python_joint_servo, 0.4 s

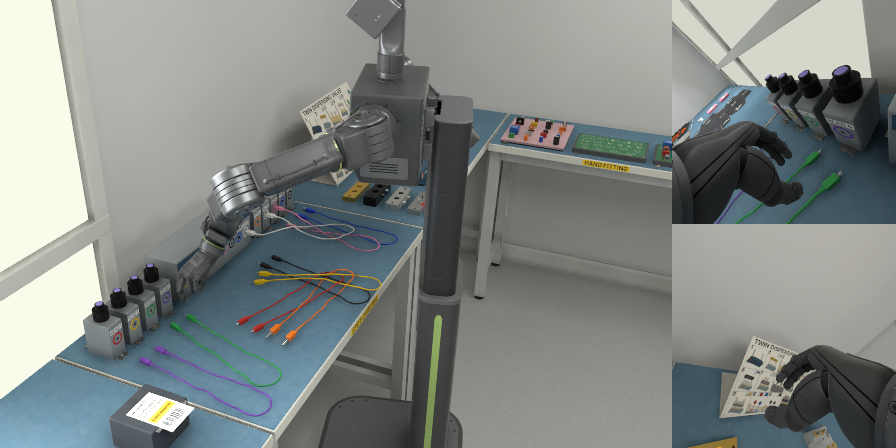R joints -46 21 84 132 52 -71 19, 182 -600 1161, 25 -17 -95, 59 -75 29, 30, tips 13 18 104, 20 61 105, 5 60 105, -8 34 56, -18 33 50. L joints 77 35 -123 95 38 -74 142, 507 225 903, 7 -5 -100, -59 -81 0, 29, tips 13 -18 105, 20 -60 106, 5 -60 105, -8 -34 55, -18 -32 50. Torso joints 882. Base. Camera -102 1671 1896, 15 -87 -46, -99 -17 1
right.servo_j([-0.811, 0.371, 1.461, 2.302, 0.911, -1.231, 0.324])
right.gripper.move(0.030)
right.move_thumb(0.013, 0.018, 0.104)
right.move_index(0.020, 0.061, 0.105)
right.move_middle(0.005, 0.060, 0.105)
right.move_ring(-0.008, 0.034, 0.056)
right.move_little(-0.018, 0.033, 0.050)
left.servo_j([1.336, 0.609, -2.138, 1.664, 0.661, -1.298, 2.475])
left.gripper.move(0.029)
left.move_thumb(0.013, -0.018, 0.105)
left.move_index(0.020, -0.060, 0.106)
left.move_middle(0.005, -0.060, 0.105)
left.move_ring(-0.008, -0.034, 0.055)
left.move_little(-0.018, -0.032, 0.050)
torso.move(0.882)
base.move(0.000, 0.000, 0.000)

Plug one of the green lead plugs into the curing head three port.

right.servo_j([-0.812, 0.371, 1.463, 2.302, 0.913, -1.232, 0.324])
right.move_little(-0.017, 0.033, 0.050)
left.servo_j([1.281, 0.565, -2.132, 1.583, 0.668, -1.300, 2.526])
left.gripper.move(0.017)
left.move_thumb(0.013, -0.022, 0.104)
left.move_index(0.020, -0.056, 0.105)
left.move_middle(0.005, -0.058, 0.105)
left.move_ring(-0.008, -0.035, 0.055)
left.move_little(-0.017, -0.032, 0.050)
